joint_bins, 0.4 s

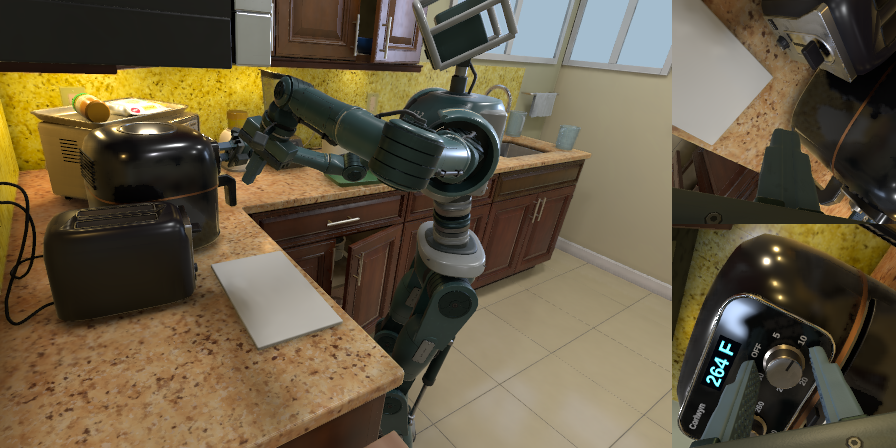R joints 45 14 -29 70 92 -30 -7, 692 -42 213, 67 74 1, 47 -43 -77, 41. L joints 119 68 -105 119 -92 71 -56, 471 261 263, 47 -14 -87, 82 -28 49, 0. Torso joints 487. Base. Camera 215 1058 549, 7 -90 -42, -99 -11 8

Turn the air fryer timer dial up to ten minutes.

121 137 129 142 127 127 135 96 128 128 128 128 128 128 129 93 128 128 128 128
